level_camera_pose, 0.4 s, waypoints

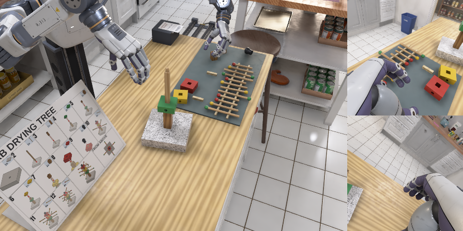R -117 501 678, -1 100 1, 91 1 -42, 80, tips 15 -1 124, 21 95 125, 4 94 125, -12 95 122, -28 94 107. L 167 754 1172, -59 73 -36, -53 -1 85, 45, tips 15 -17 125, 24 -76 125, 6 -77 126, -10 -40 66, -21 -39 60. Base. Camera 882, 0 70 71, 100 -1 0
R471625420499600501591501458080t500500500i500500500m500500500r500500500l500500500 L542688543441573464447499585045t500500500i500500500m500500500r500500500l500500500 B500500500

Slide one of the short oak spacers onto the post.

R471625420499600501591501458081t501500499r500499500l500501500 L555702572432572482474499597044t500500499m500500499
